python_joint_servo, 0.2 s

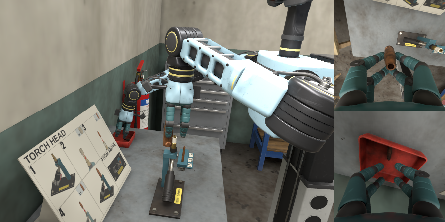R joints 78 36 -103 52 87 -55 -81, 637 -326 44, 24 -4 -97, -18 98 -8, 22, tips 18 -19 131, 19 19 132, -19 18 131, -19 -19 131. L joints 106 63 -85 118 -75 103 -33, 401 235 325, 1 0 -100, 0 -100 0, 16, tips 19 17 130, 19 -15 130, -19 -5 130, -19 5 130. Torso joints 741. Base. Camera 435 858 602, -1 -94 -34, -100 -1 7
right.servo_j([1.357, 0.621, -1.802, 0.910, 1.522, -0.960, -1.407])
right.gripper.move(0.022)
right.move_thumb(0.018, -0.019, 0.131)
right.move_index(0.019, 0.019, 0.132)
right.move_middle(-0.019, 0.018, 0.131)
right.move_ring(-0.019, -0.019, 0.131)
left.servo_j([1.842, 1.102, -1.486, 2.066, -1.311, 1.794, -0.576])
left.gripper.move(0.016)
left.move_thumb(0.019, 0.017, 0.130)
left.move_index(0.019, -0.015, 0.130)
left.move_middle(-0.019, -0.005, 0.130)
left.move_ring(-0.019, 0.005, 0.130)
torso.move(0.741)
base.move(0.000, 0.000, 0.000)

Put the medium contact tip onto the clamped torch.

right.servo_j([1.471, 0.694, -1.823, 1.071, 1.528, -1.066, -1.583])
left.servo_j([1.844, 1.103, -1.485, 2.067, -1.310, 1.795, -0.575])
left.gripper.move(0.001)
left.move_thumb(0.019, -0.012, 0.114)
left.move_index(0.022, 0.026, 0.099)
left.move_middle(-0.019, 0.035, 0.094)
left.move_ring(-0.019, -0.035, 0.094)
